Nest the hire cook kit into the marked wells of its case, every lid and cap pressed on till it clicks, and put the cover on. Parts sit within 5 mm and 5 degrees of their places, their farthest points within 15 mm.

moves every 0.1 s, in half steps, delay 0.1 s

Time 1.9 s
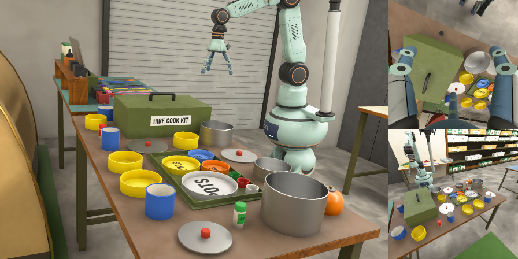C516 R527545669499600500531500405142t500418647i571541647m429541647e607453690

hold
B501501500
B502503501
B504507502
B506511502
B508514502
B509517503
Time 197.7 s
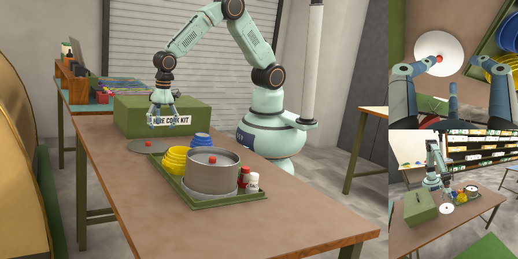C516 R469597582500600500531500405073t500455646i538522647m461522647e528479613

R451556520
R473546510500500502500
R490532504
R500516498
hold
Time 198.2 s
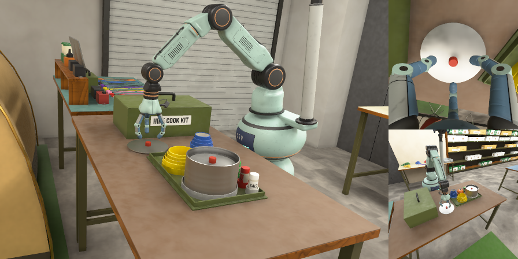C516 R462608585500600500531500405073t500455646i538522647m461522647e521487613

hold
hold
R500518500t500512500i490494500m510494500
R500534500
R500538498t500512500i489494500m511494500
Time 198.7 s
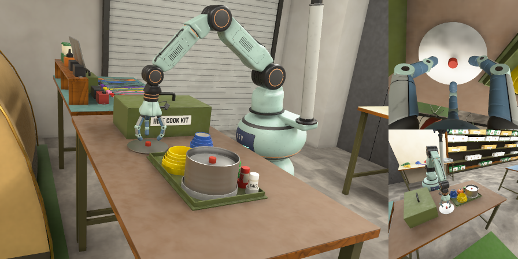C516 R462612585499600500531500405057t500464647i532518647m468519647e519489612

R500530498t500502499i497498499m503499499
R500518500t500506499i492495498m508496498
Rt500502499i497498499m503498499
Rt500507499i492496498m508495498
Rt500501501i500500501m500500501
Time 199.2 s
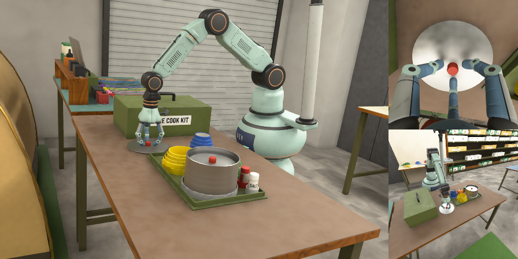C516 R462616585499600500531500405039t500472645i523513645m476514645e518492611

Rt500502500i497498500m503498500
Rt500507501i494497501m506497501
Rt500511501i491495501m508495501
Rt500511501i491495501m509495501
Rt500506500i496497500m505497500
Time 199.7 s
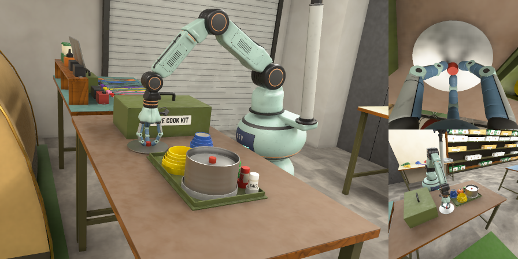C516 R462616585499600500531500405021t500482647i516509647m484510647e518492611

Rt500504497i494496496m506497496
Rt500509493i487492491m512492491
Rt500513492i483490489m517490489
R500496500i484491490m515491490
R500484500m515492491
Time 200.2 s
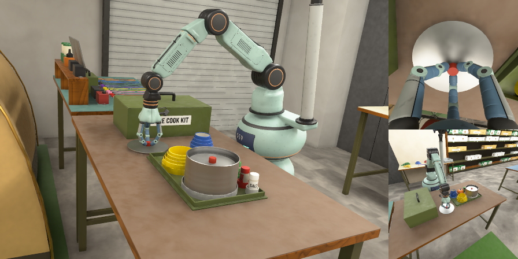C516 R462616585499600500531500405018t500483646i514508646m485508645e518492611

R502468500
R505444495
R510420488
R524414472
R539418453
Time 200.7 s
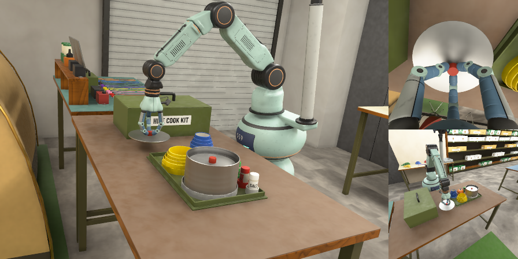C516 R465599582499600499531500405018t500483646i514508646m485509645e525482613

R550434437
R557446428
R562458421
R564466419
R566474418
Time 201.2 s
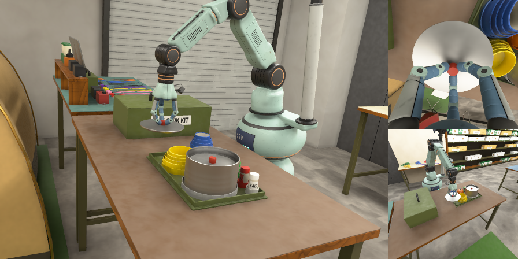C516 R481585562499600500531500405018t500483646i514508646m485509645e537474607

R566480418m514491492
R566482418
R565482416
R565482416
R566482418
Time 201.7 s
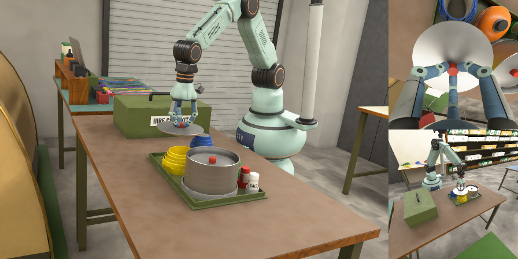C516 R499580538499600500531500405018t500483646i514508645m485508645e545474598

R562486423
R557490430
R544498446
R529508465
R514510484
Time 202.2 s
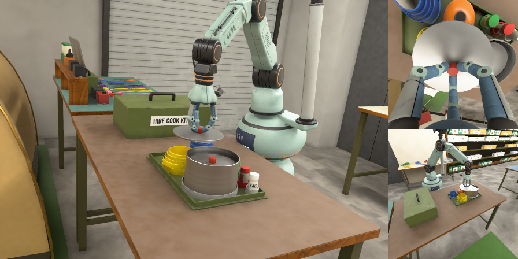C516 R513579522499600500531500405018t500483646i514508645m485508645e550478590

R505508493
R500506500
hold
hold
hold
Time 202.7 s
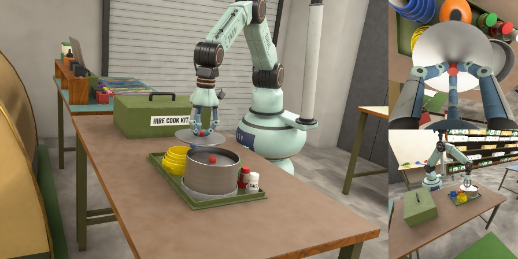C516 R513580521500600499531499405018t500483646i514508645m485508645e550478589

R504500489
R513500478
R520502464
R527504453
R530506446
